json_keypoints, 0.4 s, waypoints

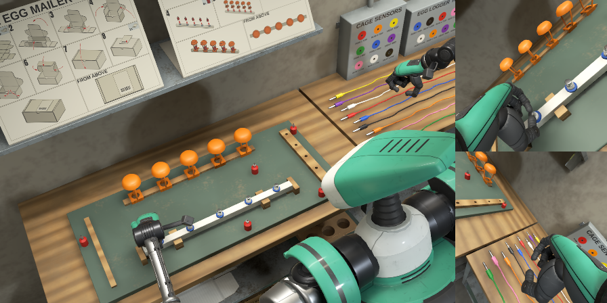R 495 -420 182, 1 1 -100, 93 38 1, 10, tips 17 30 106, 18 65 108, 6 44 74, -10 40 66, -21 39 60. L 521 441 64, 6 -2 -100, -98 21 -6, 2, tips 18 -34 106, 19 -57 107, 6 -45 63, -10 -42 56, -22 -42 51. Base. Camera -400 635 1306, 63 -31 -71, -51 -86 -9
{"right": {"points": [494.2, -421.1, 301.9, 481.7, -425.4, 181.7, 509.0, -414.2, 182.1], "thumb": [17.2, 29.6, 106.0], "index": [17.7, 64.6, 107.5], "middle": [6.5, 43.6, 73.7], "ring": [-9.7, 40.3, 66.0], "little": [-20.9, 38.8, 59.8]}, "left": {"points": [513.5, 442.9, 183.6, 510.1, 443.0, 63.1, 531.1, 438.5, 64.5], "thumb": [17.8, -34.1, 106.1], "index": [18.5, -56.8, 107.4], "middle": [6.4, -44.5, 62.9], "ring": [-10.5, -42.2, 56.3], "little": [-22.0, -42.2, 50.7]}, "base": [0.0, 0.0, 0.000]}

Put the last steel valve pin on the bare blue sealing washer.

{"right": {"points": [494.0, -421.3, 301.8, 481.9, -425.0, 181.6, 508.8, -414.3, 182.1], "thumb": [17.2, 29.5, 106.1], "index": [18.2, 63.8, 107.5], "middle": [6.5, 43.7, 73.5], "ring": [-9.7, 40.2, 65.2], "little": [-20.7, 38.7, 59.8]}, "left": {"points": [514.4, 443.3, 196.2, 507.8, 444.0, 75.5, 535.0, 438.2, 77.2], "thumb": [17.8, -28.7, 106.7], "index": [18.0, -62.4, 107.6], "middle": [6.4, -44.5, 63.9], "ring": [-10.7, -42.4, 56.2], "little": [-21.3, -41.3, 51.1]}}
